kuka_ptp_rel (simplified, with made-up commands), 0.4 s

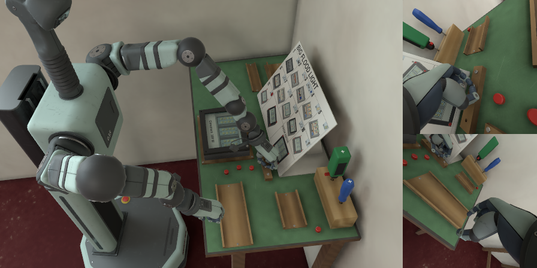R joints 138 27 15 133 19 29 -19, 445 -201 891, 0 1 -100, 99 12 0, 23, tips 12 14 104, 13 64 105, 5 37 62, -9 34 55. L joints 105 1 20 73 1 0 -32, 620 54 797, 0 -1 -100, -86 50 0, 0, tips 15 -30 89, 15 -47 91, 6 -37 55, -8 -34 50. Torso joints 712. Base. Camera 536 -674 1869, -12 63 -77, 99 9 -8

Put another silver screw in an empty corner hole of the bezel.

R: GRIP(23.5)
L: PTP_REL {A1 2.04, A2 0.17, A3 0.24, A4 1.34, A5 0.41, A6 -0.65, A7 0.44}
L: GRIP(0.3)
L: SET_thumb({thumb_x -0.3, thumb_y 0.1, thumb_z 0.9})
L: SET_index({index_x -0.1, index_y 0.7, index_z 1.0})
L: SET_ring({ring_x 0.0, ring_y -0.9, ring_z -1.0})
